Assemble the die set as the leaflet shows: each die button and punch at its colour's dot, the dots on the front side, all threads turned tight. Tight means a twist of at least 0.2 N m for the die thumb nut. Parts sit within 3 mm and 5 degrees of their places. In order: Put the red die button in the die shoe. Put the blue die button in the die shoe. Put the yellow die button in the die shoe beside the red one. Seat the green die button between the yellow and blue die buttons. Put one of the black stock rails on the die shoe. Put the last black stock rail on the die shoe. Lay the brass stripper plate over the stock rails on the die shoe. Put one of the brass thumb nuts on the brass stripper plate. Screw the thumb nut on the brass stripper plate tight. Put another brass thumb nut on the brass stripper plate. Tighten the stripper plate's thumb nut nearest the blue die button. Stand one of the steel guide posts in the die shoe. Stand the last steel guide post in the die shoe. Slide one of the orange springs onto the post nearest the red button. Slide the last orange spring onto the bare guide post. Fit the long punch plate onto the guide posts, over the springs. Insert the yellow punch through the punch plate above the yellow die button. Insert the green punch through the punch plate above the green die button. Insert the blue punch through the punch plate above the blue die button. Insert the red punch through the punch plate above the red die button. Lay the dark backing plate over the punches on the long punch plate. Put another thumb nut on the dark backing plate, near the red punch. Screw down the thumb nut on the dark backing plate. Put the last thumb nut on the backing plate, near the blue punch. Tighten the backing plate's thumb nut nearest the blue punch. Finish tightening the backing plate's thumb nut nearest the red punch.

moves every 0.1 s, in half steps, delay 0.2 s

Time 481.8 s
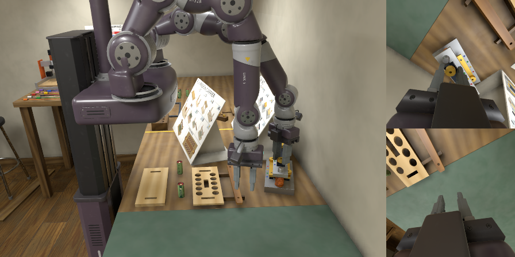C522 R533625438500600500597500476033e520499439 L572627482500600499429501571031e530518502

L497498503498384501500
L497498503498386501500
L498498501500386500500
L498498501501384502500
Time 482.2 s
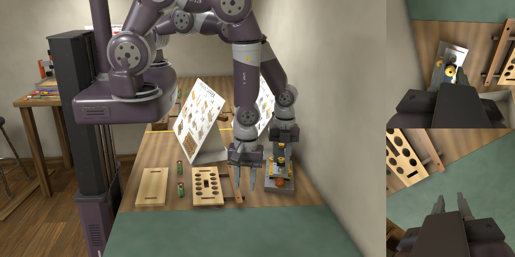C522 R533625438500600500597500476033e520499439 L572627482501600499400501503031e530518502

L497498503500384503500
L497498503498384501500
L498498501500384500500
L498498501500384500500
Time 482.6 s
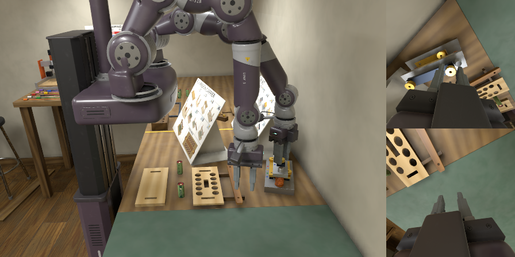C522 R533625438500600500597500476033e520499439 L572627482500600499433499426031e530518502

L497498500500384500500
L498498501500386500500
L498498501498384501500
L497498503498384501500
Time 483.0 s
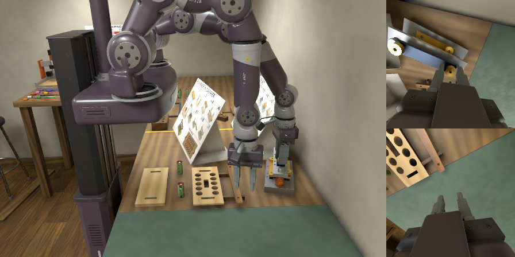C522 R533625438500600500597500476033e520499439 L572627482501600500522499403031e530518502

L497498503500384500500
L498498501500384500500
L497498500500384500500
L498498501498384501500
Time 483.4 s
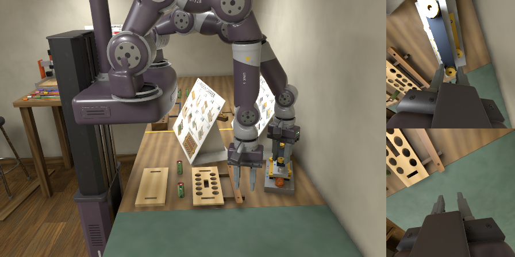C522 R533625438500600500597500476033e520499438 L572627482500600499589499454031e530518502

L497498503498384501500
L497498503500384500500
L498498501500384500500
L498498501500394500500
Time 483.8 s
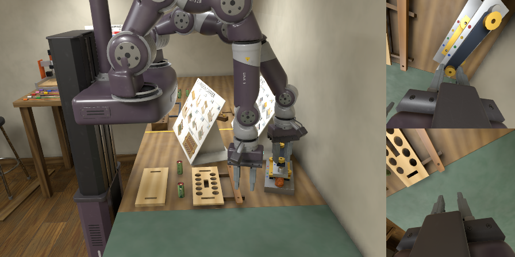C522 R533625438500600500597500476033e520499438 L572627482500600499593500538031e530518502

L498498501500432500500
hold
hold
hold
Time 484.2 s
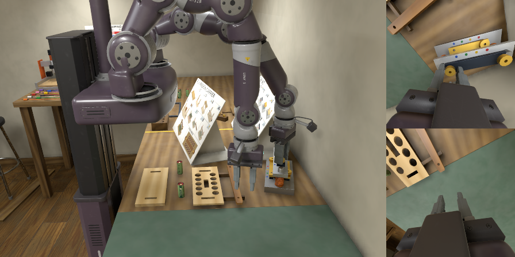C522 R533625438500600500597500476033e520499438 L572627482500600499562501579031e530518502

L497500503500548500490
L497500503500596500500
L498498501502614499500
L498498501500616497500
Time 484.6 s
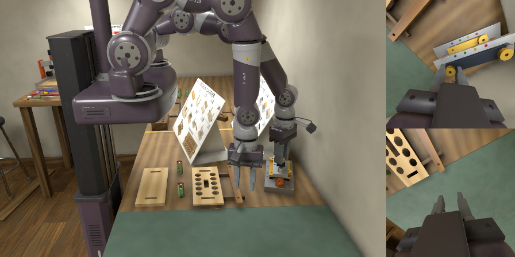C522 R533625438500600500597500476033e520499438 L572627482500600499585500553024e530518502

L498498501499616498500
L498498501500616500496
L498498501500616500500
L498498501500616500500
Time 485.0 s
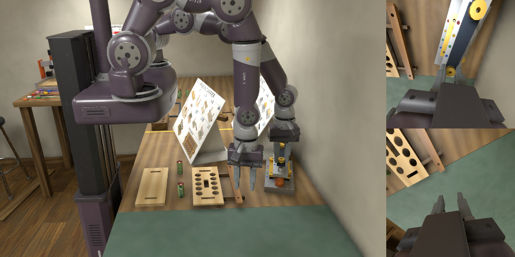C522 R533625438500600500597500476033e520499439 L572627482501600499596499471024e530518502

L498498501500616500500
L498498501499616498500
L498498501499616498500
L497498503500616497500
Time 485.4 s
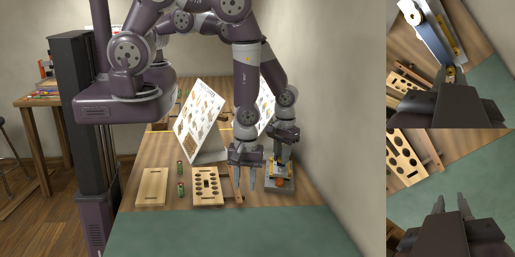C522 R533625438500600500597500476033e520499439 L572627482500600499540499408024e530518502

L497498503502616499500
L497498503502616499500
L497498503500616500500
L497498503500616500500
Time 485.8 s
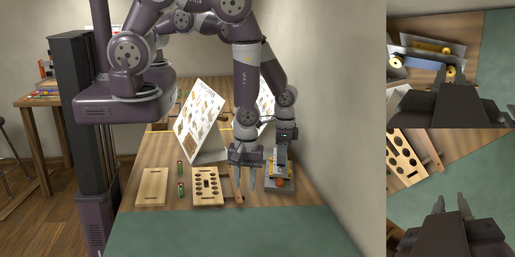C522 R533625438500600500597500476033e520499438 L572627482500600499456499410024e530518502

L497498503502614499500
L498498501500614497500
L498498501499616498500
L498498501499616498500
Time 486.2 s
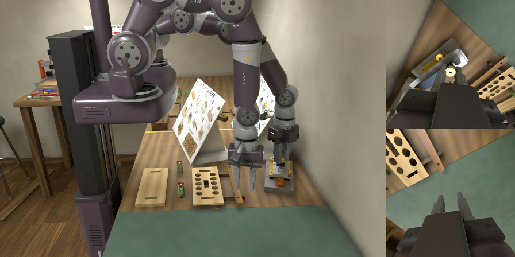C522 R533625438500600500597500476033e520499438 L572627482500600499403500475024e530518502

L498498501500618497500
L498498501500616497500
L498498501502616499500
L498498501499616498500
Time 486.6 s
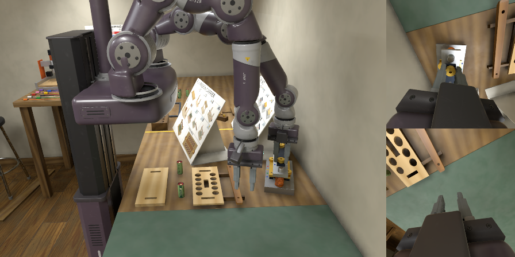C522 R533625438500600500597500476033e520499439 L572627482500600499418501557024e530519502

L498498501499616498500
L498498501499608498510
L498498501502568499507
L498498501502524499500
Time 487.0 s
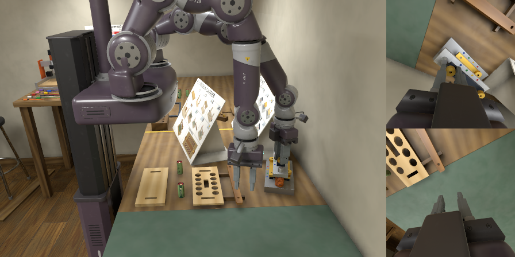C522 R533625438500600500597500476033e520499439 L572627482500600499488501599025e530519502

hold
L497498503497492500500
L497498503498452501500
L497498503500408500500
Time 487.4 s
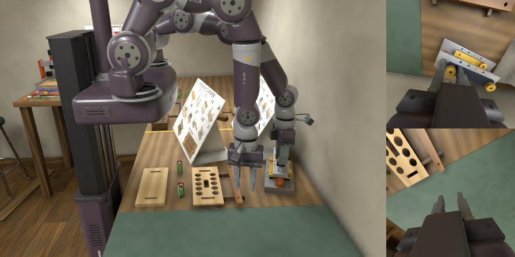C522 R533625438500600500597500476033e520499438 L572627482500600499497501600031e530519502

L498498501500388500500
L498498501500384500500
L498498501500384500500
L498498501500384500500
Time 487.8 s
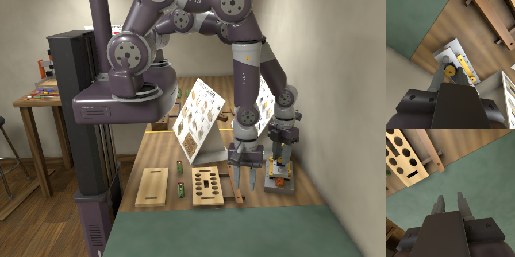C522 R533625438500600500597500476033e520499438 L572627482501600499437501578031e530519502

L498498501498384501500
L498498501498384501500
L497498503501384502500
L496498501501384502500
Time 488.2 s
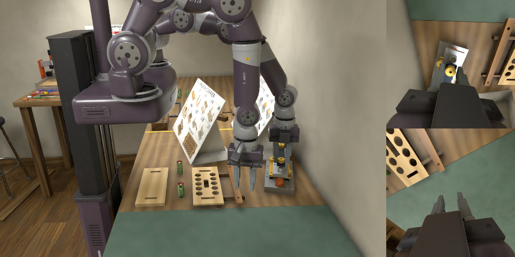C522 R533625438500600500597500476033e520499438 L572627482501600499400501493031e530519502

L497498500498384501500
L498498501498384501500
L498498501500382500500
L497498503500382500500
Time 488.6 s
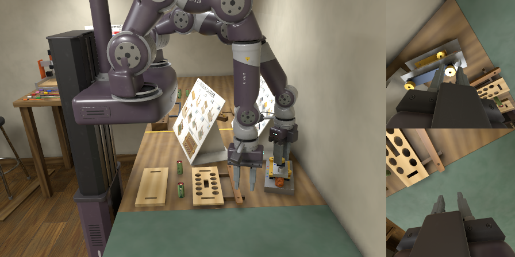C522 R533625438500600500597500476033e520499438 L572627482500600499440499420031e530519502

L497498503498384501500
L498498501498384501500
L498498501500384500500
L498498501500384500500
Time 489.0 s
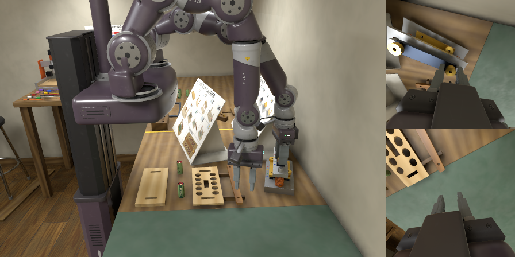C522 R533625438500600500597500476033e520499438 L572627482500600499523499403031e530519502

L498498501498384501500
L498498501498384501500
L497498503500384500500
L497498503500386500500
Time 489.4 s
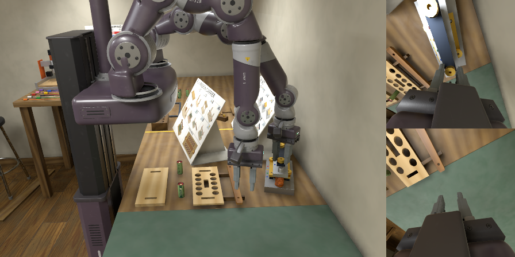C522 R533625438500600500597500476033e520499438 L572627482500600499589499454031e530519502

L497498500500386500500
L497498500500384500500
L498498501498384501500
L497498503498392501500
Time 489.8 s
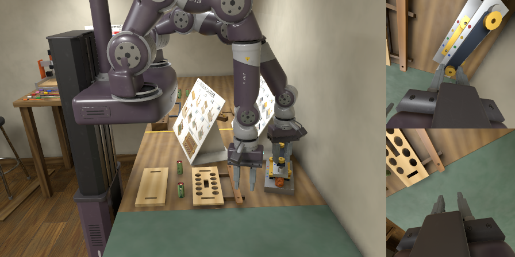C522 R533625438500600500597500476033e520499439 L572627482501600499593500537031e530519502

L497498503500432500500
hold
L498498501500496500500
hold
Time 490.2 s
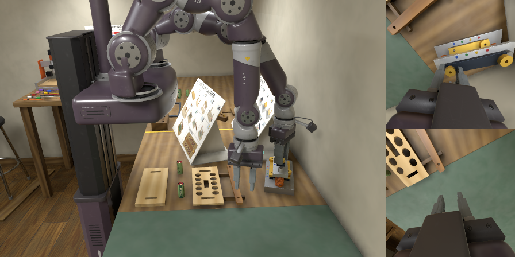C522 R533625438500600500597500476033e520499439 L572627482501600499562500579031e530518502

L498498501500508500490
L498498501500550500500
L498498501502592499500
L498498501500612497500
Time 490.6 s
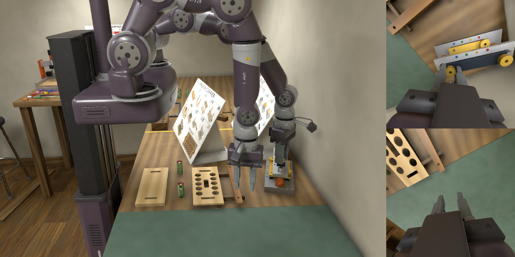C522 R533625438500600500597500476033e520499439 L572627482500600499573501569024e530519502

L498498501499616498496
L498498501500616500500
L498498501500616500500
L498498501500616500500
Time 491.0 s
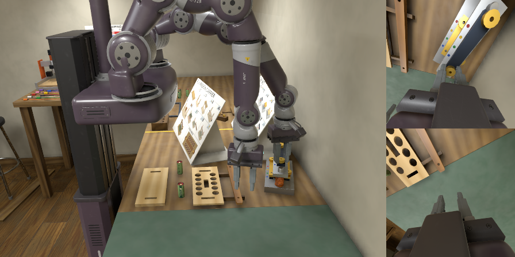C522 R533625438500600500597500476033e520499439 L572627482500600499600499491024e530519502

L498498501499616498500
L498498501499616498500
L498498501500616500500
L497498503502616499500
